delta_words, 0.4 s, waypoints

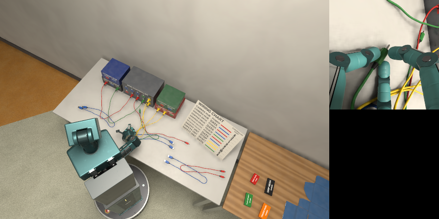R -155 1630 684, 0 55 83, 87 -42 28, 14, tips 0 -15 152, 14 8 152, -13 8 153. Base. Camera 2449, 7 88 47, 100 -8 0

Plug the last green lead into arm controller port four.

R down 3 tipnear 1 close 14t500509496i489494494m512493493 B500500500
